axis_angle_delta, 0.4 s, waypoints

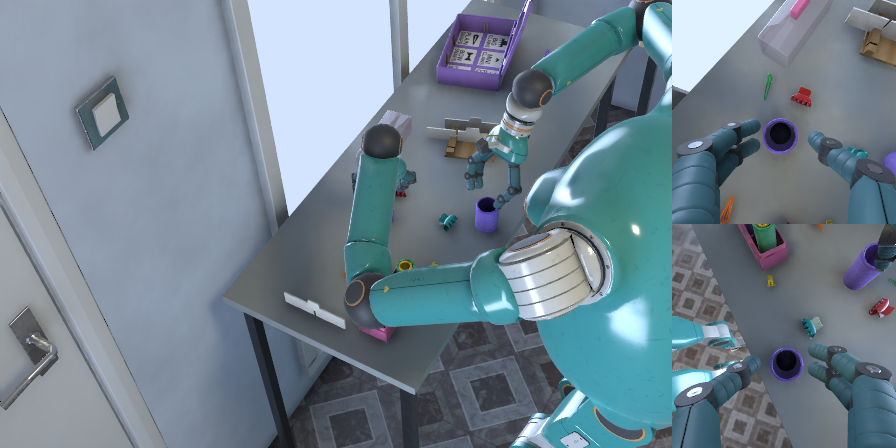R 348 -88 104, 10 39 -91, 97 -24 1, 50, tips 0 -34 146, 12 33 146, -12 33 147. L 527 21 94, 29 -29 -91, -71 -71 0, 51, tips 0 35 145, 12 -33 146, -12 -33 146. Base. Camera -320 935 1396, 49 -45 -75, -74 -67 -9

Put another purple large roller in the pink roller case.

right position: -0.1 -0.6 -0.3; rotation: -0.68 0.72 0.15 0.2; thumb: 0.0 0.0 0.0; index: 0.0 0.0 0.0; middle: 0.0 0.0 0.0
left position: 0.1 0.1 -0.5; gripper: 5.1; thumb: 0.0 0.0 0.0; index: 0.0 0.0 0.0; middle: 0.0 0.0 0.0
base: 0.0 0.0 0.0
